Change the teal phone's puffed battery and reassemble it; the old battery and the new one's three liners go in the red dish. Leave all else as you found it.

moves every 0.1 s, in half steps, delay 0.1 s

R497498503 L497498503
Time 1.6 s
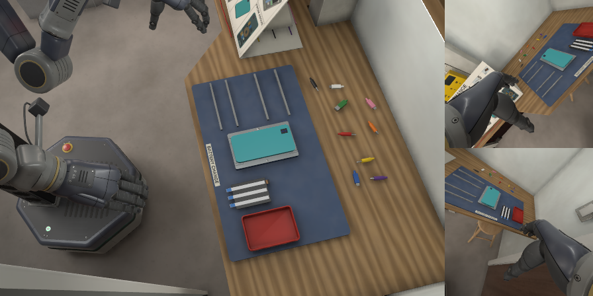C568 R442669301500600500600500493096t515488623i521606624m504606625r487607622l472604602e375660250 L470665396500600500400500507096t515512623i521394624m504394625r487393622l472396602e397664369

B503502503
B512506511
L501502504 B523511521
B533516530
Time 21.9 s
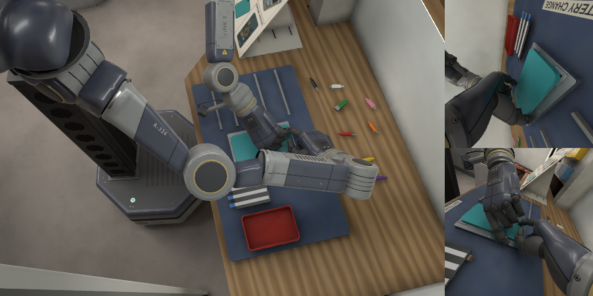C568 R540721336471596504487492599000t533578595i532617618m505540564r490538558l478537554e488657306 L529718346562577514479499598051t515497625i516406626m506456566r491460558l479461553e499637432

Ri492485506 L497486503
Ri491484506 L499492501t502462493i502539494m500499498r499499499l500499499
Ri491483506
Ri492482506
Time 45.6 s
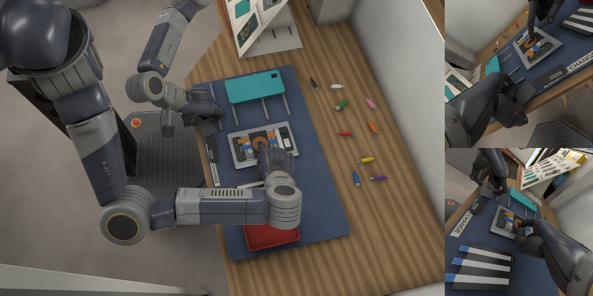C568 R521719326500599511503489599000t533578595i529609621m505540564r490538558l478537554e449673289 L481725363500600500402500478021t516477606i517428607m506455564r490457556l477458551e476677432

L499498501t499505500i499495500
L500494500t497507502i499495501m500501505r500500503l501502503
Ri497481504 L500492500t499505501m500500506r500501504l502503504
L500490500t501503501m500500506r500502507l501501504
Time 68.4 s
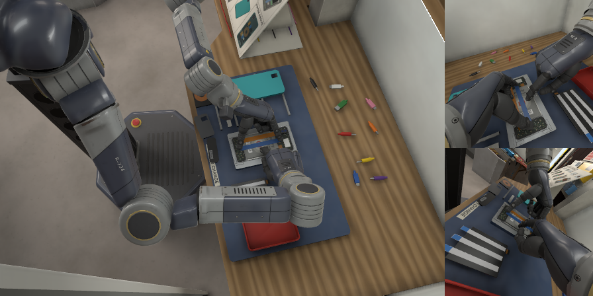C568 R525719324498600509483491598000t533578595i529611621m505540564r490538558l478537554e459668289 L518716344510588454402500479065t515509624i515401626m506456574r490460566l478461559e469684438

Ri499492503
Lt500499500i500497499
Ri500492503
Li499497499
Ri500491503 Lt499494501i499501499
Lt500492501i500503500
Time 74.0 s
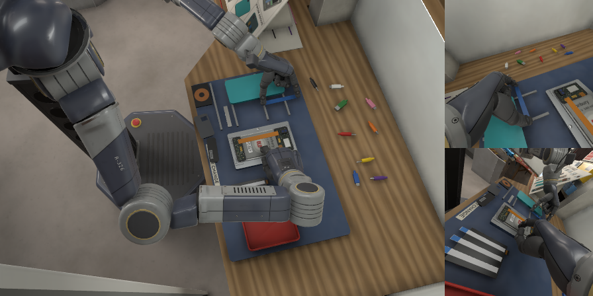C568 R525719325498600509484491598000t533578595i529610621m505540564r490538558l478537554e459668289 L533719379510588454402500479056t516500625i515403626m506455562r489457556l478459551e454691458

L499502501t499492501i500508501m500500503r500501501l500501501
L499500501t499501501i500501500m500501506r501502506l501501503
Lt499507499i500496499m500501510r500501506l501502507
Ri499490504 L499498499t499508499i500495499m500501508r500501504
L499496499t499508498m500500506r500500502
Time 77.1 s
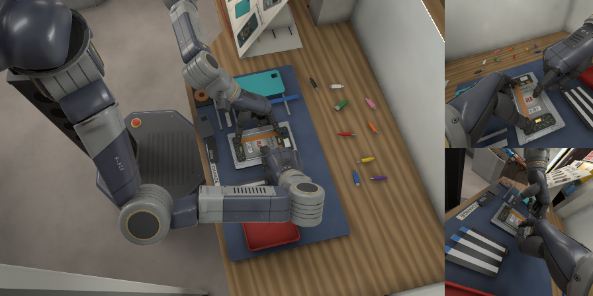C568 R525719324498600509483491598000t533578595i529610621m505540564r490538558l478537554e459668289 L517716349510588454402500479066t516508624i515398625m506456575r490460566l478461560e466686442

Lt499494501i499503500
Lt499493500i499504500
Li499505500
Ri500489504 Lt499494500i500507500
Lt499492502i500510502m500500499l501500499
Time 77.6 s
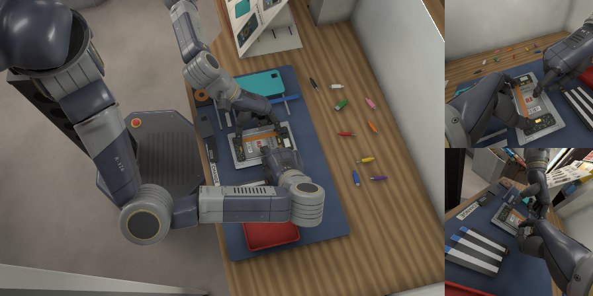C568 R525719324498600509483491598000t533578595i529610621m505540564r490538558l478537554e459668289 L517717349510588454402500479061t516504624i515400625m506456575r490460566l478461560e466686442

Lt499486502i500515502m500500497r500500497l501500497
Lt499484501i500516502
Lt500483501i501517501m500500497r500500497l501500497
Lt500482501m500500497r500500497l501500497
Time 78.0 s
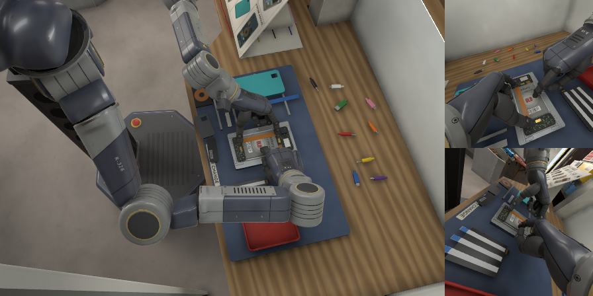C568 R525719324498600509484491598000t533578595i529610622m505540564r490538558l478537554e459668289 L517716349510588454402500479057t516503624i515405625m506456571r490460563l479461557e466686442

Lm500500497
Lm500500497r500500497l500500498
Ri499489503 Lm500500497r500499497l500500498
hold
Lm500500497r500499498l500499498
hold
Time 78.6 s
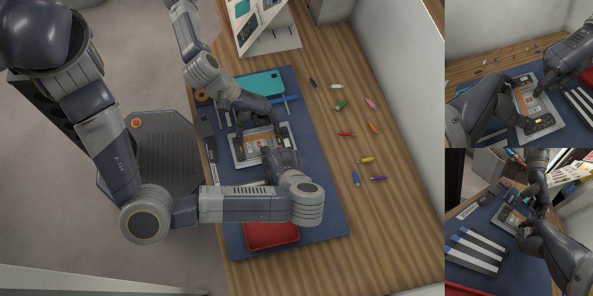C568 R525719324498600509484491598000t533578595i529610621m505540564r490538558l478537554e459668289 L517716349510588454402500479057t516503624i516405626m506456566r490459558l479460553e466686442

Lm500500497r500499498
hold
Lm500499498r499499499l500499499
L501504501
L505502503
L508502503i500517501r500499499
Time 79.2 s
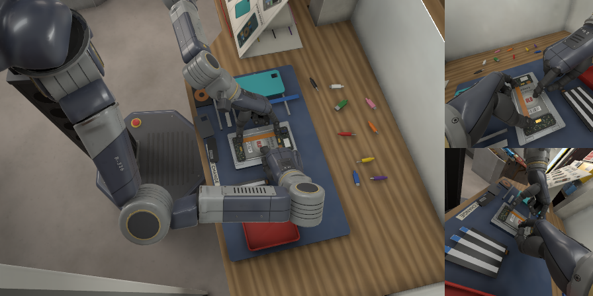C568 R525719324498600509483491598000t533578595i529610621m505540564r490538558l478537554e459668289 L517716350510588454402500479058t516503624i516405626m506455562r490458556l478459551e466686442

L508500503
Ri500489503 L508498503
L508498503
L507496505
L507494505
L505494503
L505492503
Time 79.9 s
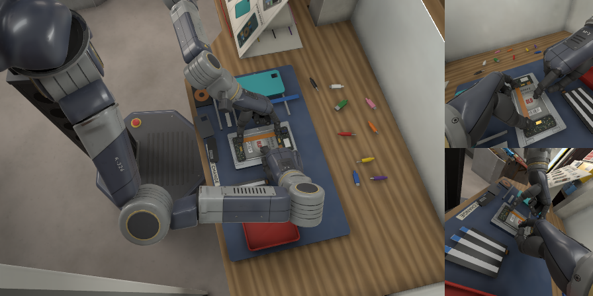C568 R525719324498600509484491598000t533578595i529610621m505540564r490538558l478537554e459668289 L518716349510588454402500479059t515505624i515407626m506455562r490457556l478459551e466686442

L503490503
L500488503
L497490503
L494488502
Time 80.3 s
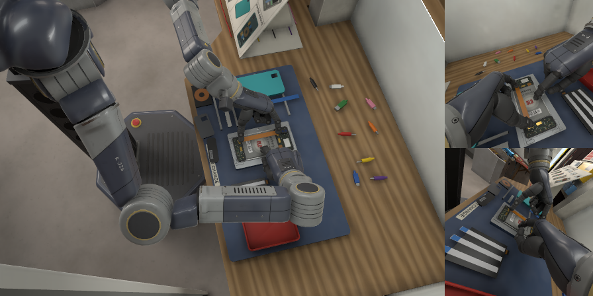C568 R525719324498600509484491598000t533578595i529610621m505540564r490538558l478537554e459668289 L518715350510588454402500479058t515504624i515406626m506455562r490457556l478459551e466686442

L495482507
L501480516
L516488536e499502525
L535500554e492504539
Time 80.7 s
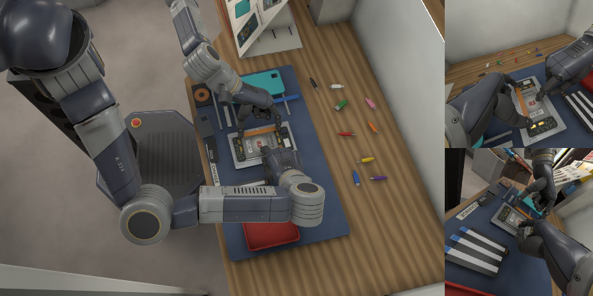C568 R525719324498600509484491598000t533578595i529610621m505540564r490538558l478537554e459668289 L518711352510588454402500479058t515504624i515406626m506455562r490457556l478459551e466686443

Ri500488504 L553506568
L560510573
L554514564
Ri499489504 L541518549
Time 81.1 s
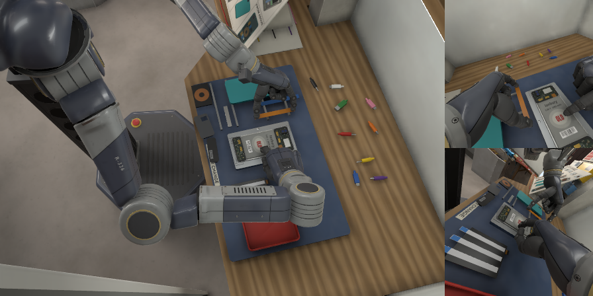C568 R525719324498600509484491598000t533578595i529610621m505540564r490538558l478537554e459668289 L530713367510588454402500479058t515504624i515406626m506455562r490457556l478459551e464687452

L523524525
L508526509
Ri499490503 L500520503
L499514501
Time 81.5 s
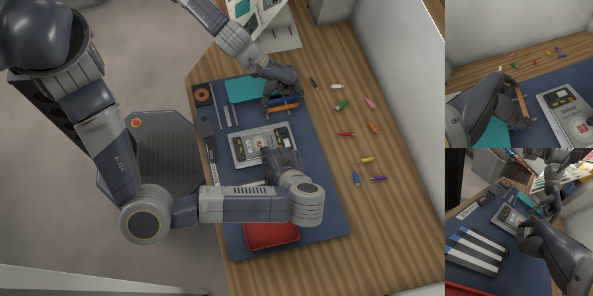C568 R525719324498600509484491598000t533578595i529610622m505540564r490538558l478537554e459668289 L535718372510588454402500479058t515504624i515406626m506455562r490457556l478459551e461688455

hold
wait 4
L499502499
hold
Ri499490502
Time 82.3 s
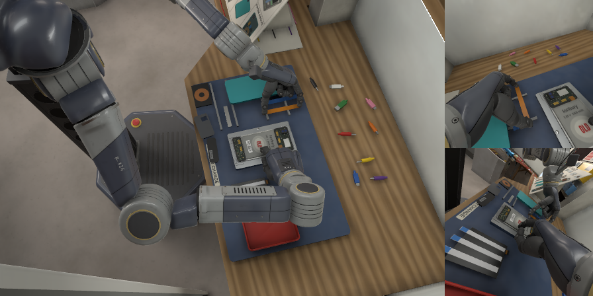C568 R525719324498600509483491598000t533578595i529610622m505540564r490538558l478537554e459668289 L535719371510588454402500479058t515504624i515406626m506455562r490457556l478459551e461689455

hold
hold
R497510500i499489503 Lt500481501
R497506500i500490503 L499500501t500486501i500510501m500500503r500501502l500500501
R497502500i500490504 L499498501t500497501i500500501m500501506r500502506l501502505
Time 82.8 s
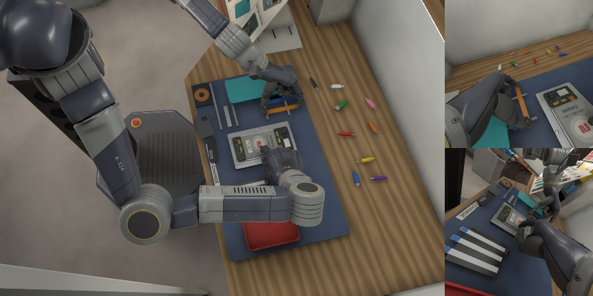C568 R525719325498600509483491598000t533578595i529610621m505540564r490538558l478537554e459668289 L535719371510588454402500479058t515504624i515406626m506455562r490457556l478459551e461689455

R499498499 L499496501t500504500i500494500m500501510r500503507
R499496499i499490503 L500494500t500506500i500493499m500501508r500501507l501502507
R497494500i499492502 L499492499i500493498m500500506
R497492500496498498500 L497490500i500498499r500499503l500500503
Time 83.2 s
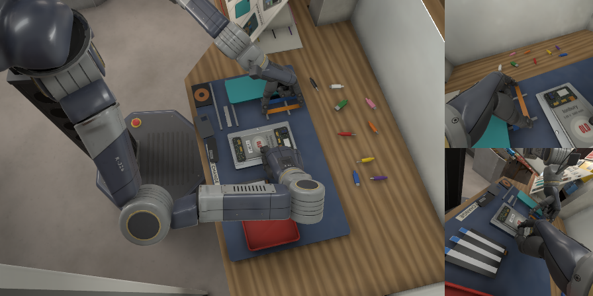C568 R525718325498600507483493598000t533578595i529606623m505540564r490538558l478537554e459668288 L535719371510588454402500479064t515507625i515400625m506457572r490460563l479461557e461689455

R497492500i499495501 L497484503e510494505
R499490501i500498501 L497472503i500498499r500500501
R499486501i501507498 L491462502501502499500
R497484503i501510497 L462466502504510499500
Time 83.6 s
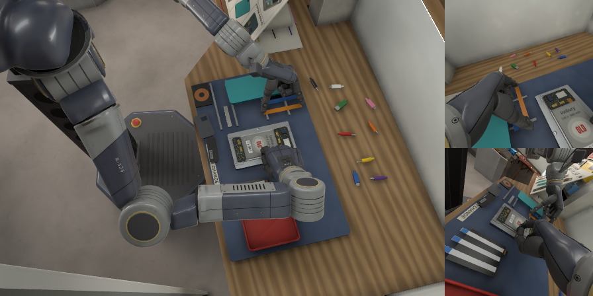C568 R525717324499600505482495598000t533578595i528599624m505540564r490538558l478537554e459667288 L535715371510588454402500479064t515509624i515402626m506456575r490459566l479461560e462688455

R497484503 L433476503509516498500
R497482505i500504499 L413488502513518496500e462516512
R495480507 L405494502513520496500e456518510
R497482508 L404496503513522496500e447520507
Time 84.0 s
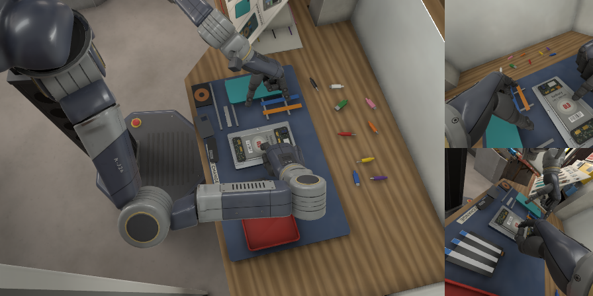C568 R525713325499600505482495598000t533578595i529609621m505540564r490538558l478537554e459666287 L522710372508591459401503489064t515509624i515403626m506456575r490460566l479461560e457690457

R497486511 L404496503516522497500
R496488514 L411496502514522498500
R497492511 L422498503511520498500
R497492508 L440498502509514498500e453510496
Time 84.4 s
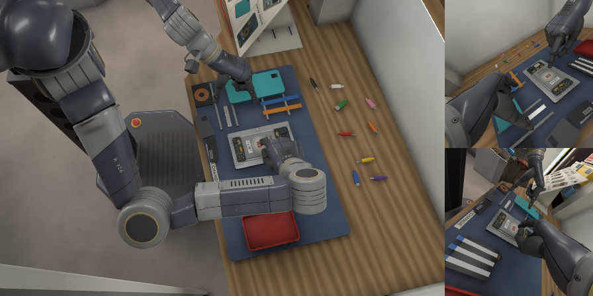C568 R525710327499600505482495598000t533578595i529610622m505540564r490538558l478537554e459666287 L501709372504595468400506506064t516509624i515403626m506456575r490460566l479461560e444694457

R497494508 L457498500506510498500e469504498
L477500502
hold
R499498501 L497500503
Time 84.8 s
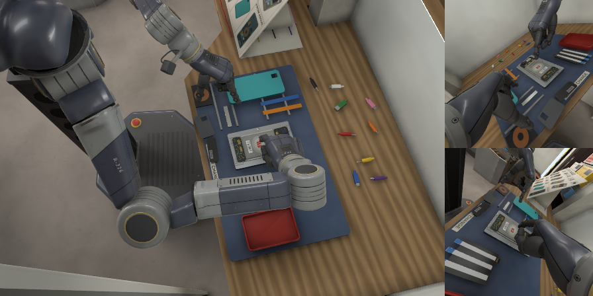C568 R524709328499600505482495598000t533578595i529610622m505540564r490538558l478537554e459666287 L492708372503596472401508514064t516509624i515403626m506456575r490460566l479461560e436696456

hold
hold
Rt500494508i498500501m500500501
Rt497473523i493499501m500501503r500500501
Rt490439531i490497502m501501505r500500502l500500501
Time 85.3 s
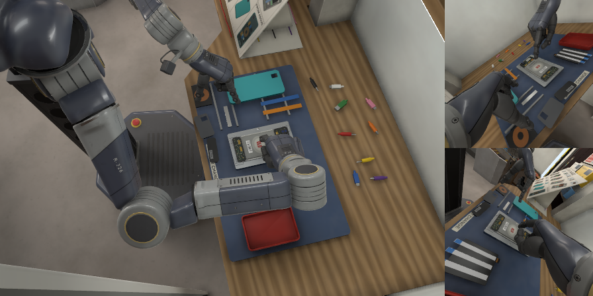C568 R525709328499600505482495598000t533575599i528610622m505540564r490538558l478537554e459666287 L492708372503596472401507514064t516509624i515403626m506456575r490460566l479461560e436696456

Rt485425521i489496502m501502508r500501505l501501503
Rt486439506m501502507l501500503
Rt491464496m500502505
Rr500500502l500500501
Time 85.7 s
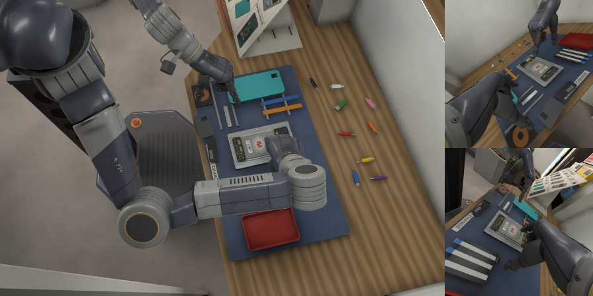C568 R525709328499600505482495598061t518497626i516605624m506542573r490539563l479538557e459666287 L492708372503596472401507514064t516509624i515403626m506456575r490460566l479461560e436696456

Rt498494498r500501502l500501501
hold
Lt503498501i500495499
Rr500501501l500501501 Lt528482502i502485495m499499514r500500502l500500501
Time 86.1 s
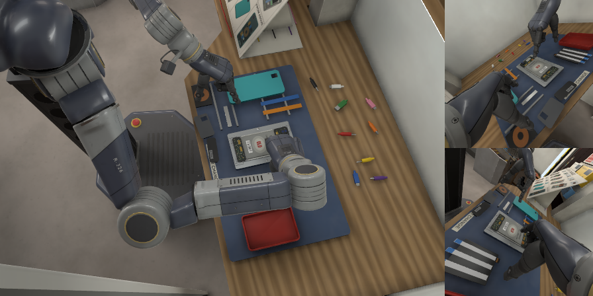C568 R525709328499600505482495598071t515488623i515604624m506543574r490540565l479538559e459666287 L492708372503596472401507514064t516509624i515403626m506456575r490460566l479461560e436696456

Lt553452491i506470486m498475543r499494531l500501511
Lt554426471i509462475m497424546r494454554l493481538
Lt522415455i509473480m499395510r495409536l484441539
Lt490433460i506483484m500418483r495407502l482422515
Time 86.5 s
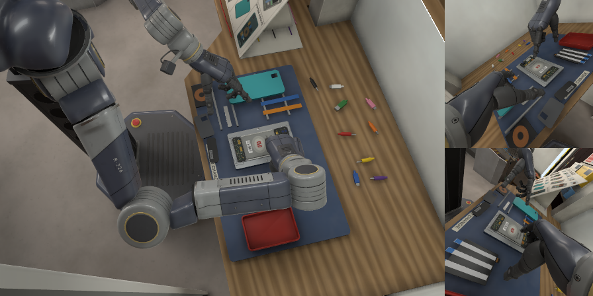C568 R525709328499600505482495598071t515488623i515604624m506543574r490540566l478539559e459666287 L492709372503596472401507514048t577450608i523367608m504407627r490436614l477454588e436696456

Lr495445481l484439489
Lt487488494i501499499m501496496r498482487l495476488
Lt495501504i501506506m500519513r499500499l498493493
Lt492509511i502516514m500575519r502545518l502515509
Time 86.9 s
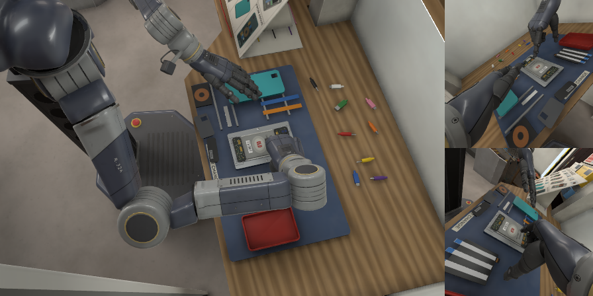C568 R525709328499600505482495598071t515488623i515604624m506543574r490540566l478539559e459666287 L492708372503596472401507514030t560400577i527358599m504351606r483360603l459383591e436696456

Lt485515515i502528520m501603481r506592499l512559509
Lt477517512i501522515m501582445r507591459l519579479
Lt481512508m501535447r504552438l514558455
Lt488507503i500508503l509520457
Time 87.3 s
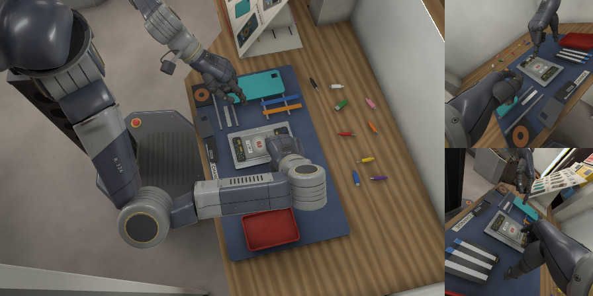C568 R525709328499600505482495598071t515488623i515604624m506543574r490540566l478539559e459666287 L492709372503596472401507514000t540416593i529384619m505460580r489460587l472457587e436696456

Lt496503501i500505502m500500493
Lt499503500m500499495
Ll500500498
Rt500502501i500499500 Lt500502500
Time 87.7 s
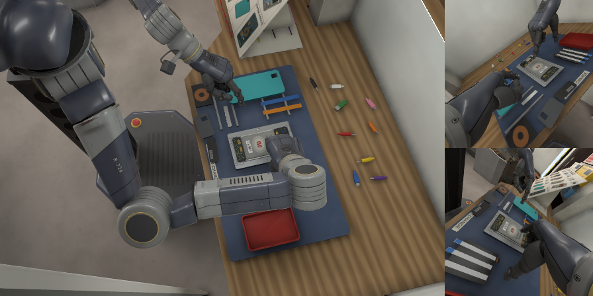C568 R525709328499600505482495598071t515488623i515604624m506543574r490540566l478539559e459666287 L492708372503596472401507514000t533421595i529390621m505460565r490462559l478463555e436696456

R495500507t500514501i500491501 L499502499503504500500m500500499
R492500515t500516501i500488501 L499502490506508498500
R489500523497500500500t500513500i500490500 L498504480509514498500
R488500529497498500500t500512500i500490500e499502501 L499506472511518498500
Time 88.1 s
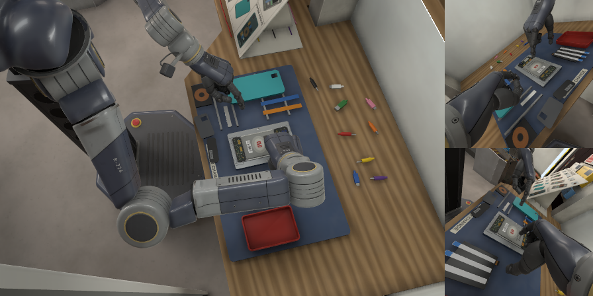C568 R524709330499600505482495598051t515502624i515593626m506543574r490540566l478539559e459667287 L492709371503597475402508518000t533422595i529390621m505459564r490463559l478463555e439695456

R485502535497498500500t500507500i500490500e499502501 L499506466514522495500
R484502539496498498500t500507500i500496500 L499506463514526495500
R481502541t500503500i500497500 L499506460514526495500
R483500542499498499500t500504500i500497500 L499506460516526494500
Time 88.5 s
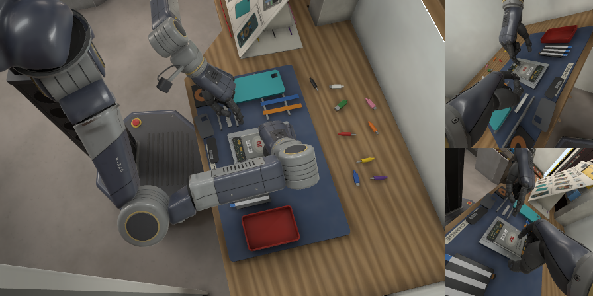C568 R521710337499600502481498598037t515511624i515584626m506543574r490540566l478539559e458668288 L492711363502599486407507536000t533422595i529390621m505460564r490463559l478463554e455691454

R485502535497498500500t501513499i501486499m500500498r500500498l501500498 L501506465514524495500
R486506529497498500500t500503500i500496500m500501500r499500500l501500500 L499508469513522496500
R490508519t500497500i500503500m500500501r500500501 L498514477509516498500
R495510510i499507500r500500501l500500501 L499524490503508497500
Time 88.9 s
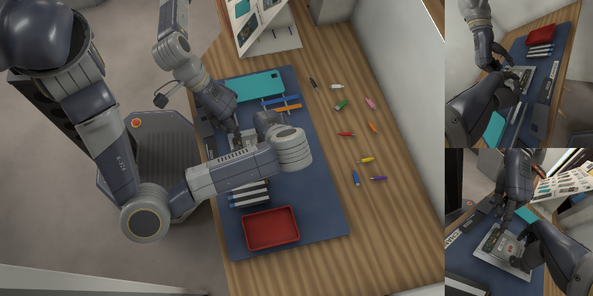C568 R518711344500600500479500598026t515518624i516576625m506544573r490540565l479539559e458670290 L492713355504600497415505553000t533422595i529390621m505460564r490463559l478463554e466686448

R498510504 L497522500
Rt500498500 L496510501500500500500
L499500501
hold
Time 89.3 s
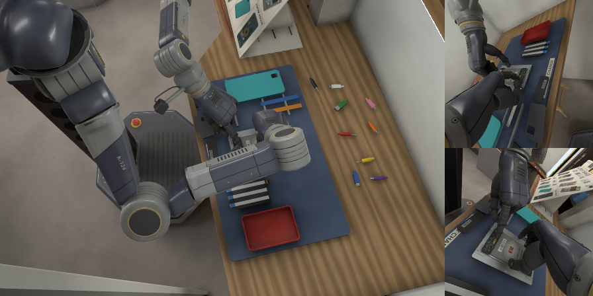C568 R518713345500600501480499598035t515513624i515581625m506543575r490540566l479539559e458671291 L492717355504600498416505554000t533422595i529390621m505460564r490463559l478463554e466686447

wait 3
L497498503
hold
L497498503
hold
hold
R497508500499498499500 L499508501
R496516498 L499518501
